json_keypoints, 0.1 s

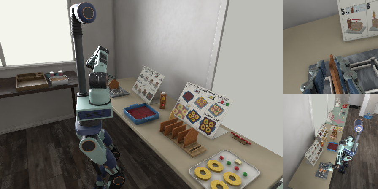R 200 702 162, 78 23 -58, 28 -96 0, 24. Base. Camera -17 -1134 731, 27 88 -38, 96 -27 3
{"arm": {"points": [107.0, 674.6, 231.6, 194.2, 723.6, 161.7, 206.8, 681.3, 161.6]}, "base": [0.0, 0.0, 0.000]}

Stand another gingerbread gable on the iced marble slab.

{"arm": {"points": [119.7, 651.8, 257.1, 207.1, 700.3, 187.1, 219.4, 658.0, 187.1]}}
